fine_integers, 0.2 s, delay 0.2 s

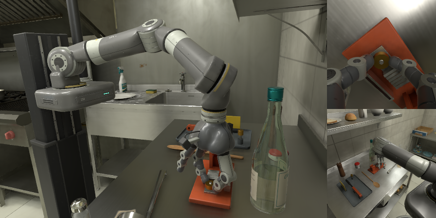R 713 -73 46, -5 2 -100, -89 45 5, 24, tips 0 -25 175, 30 99 175, 0 22 178, -30 97 176. Camera 902 -577 389, -53 81 -25, 84 53 -5
71252,-7346,4577,16243,-26547,-705,2360,0,-2471,17522,3034,9922,17451,0,2219,17788,-3034,9693,17561

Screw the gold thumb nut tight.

71252,-7380,4616,16269,-26531,-708,3134,0,-2817,17535,3034,10475,17151,0,2569,17799,-3034,10208,17297
